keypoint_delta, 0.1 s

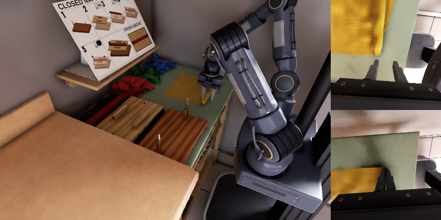R 337 643 1160, 0 100 0, 89 0 -45, 2. L 221 613 909, 2 100 2, 89 0 -45, 35. Base. Camera 680, 1 61 79, 100 -1 0

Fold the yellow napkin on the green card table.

R501504500496501501504501497 L500500500 B500500500
